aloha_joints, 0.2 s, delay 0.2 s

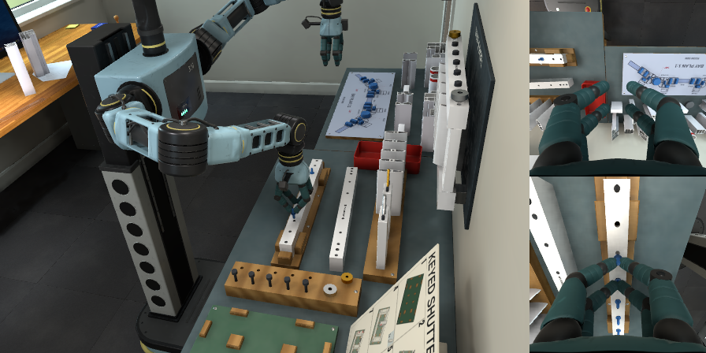R joints 99 37 -112 108 -88 72 69, 435 -121 84, 0 0 -100, -100 -1 0, 1, tips 19 -8 131, 19 9 131, -19 5 130, -19 -6 130. L joints 139 67 -125 99 -71 98 118, 448 366 290, 0 0 -100, -1 100 0, 22, tips 19 19 131, 19 -19 131, -19 -19 131, -19 19 131. Torso joints 655. Base. Camera 724 -1054 834, -30 77 -56, 95 30 -10
[2.433, 1.167, -2.189, 1.724, -1.240, 1.713, 2.058, 0.19, 0.019, 0.019, 0.131, 0.019, -0.019, 0.131, -0.019, -0.019, 0.131, -0.019, 0.019, 0.131, 1.730, 0.654, -1.955, 1.891, -1.544, 1.258, 1.201, 0.01, 0.019, -0.008, 0.131, 0.019, 0.009, 0.131, -0.019, 0.005, 0.130, -0.019, -0.006, 0.130, 0.655, 0.000, 0.000, 0.000]

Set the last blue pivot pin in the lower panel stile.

[2.433, 1.167, -2.189, 1.724, -1.240, 1.713, 2.058, 0.20, 0.019, 0.019, 0.131, 0.019, -0.019, 0.131, -0.019, -0.019, 0.131, -0.019, 0.019, 0.131, 1.706, 0.646, -1.968, 1.879, -1.567, 1.237, 1.203, 0.00, 0.019, 0.002, 0.127, 0.019, -0.006, 0.124, -0.019, -0.008, 0.124, -0.019, 0.006, 0.124, 0.655, 0.000, 0.000, 0.000]
